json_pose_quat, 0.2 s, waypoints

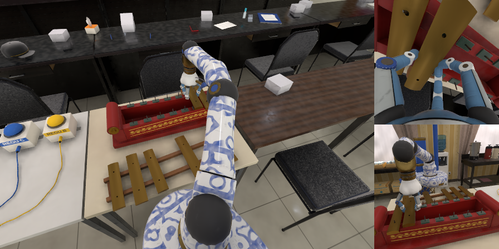R 586 -335 158, 1 1 -100, 31 95 2, 29, tips 0 -47 146, 7 8 141, -6 8 142. Base. Camera 4 104 754, 53 -39 -75, -59 -81 0
{"arm": {"position": [0.586, -0.335, 0.158], "rotation": [0.003, 0.159, 0.987, 0.007], "gripper": 0.029, "thumb": [0.000, -0.047, 0.146], "index": [0.007, 0.008, 0.141], "middle": [-0.006, 0.008, 0.142]}, "base": [0.000, 0.000, 0.000]}

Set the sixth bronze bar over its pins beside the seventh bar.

{"arm": {"position": [0.586, -0.335, 0.152], "rotation": [0.003, 0.159, 0.987, 0.004], "gripper": 0.015, "thumb": [0.000, -0.007, 0.131], "index": [0.002, -0.016, 0.130], "middle": [-0.001, -0.017, 0.131]}}
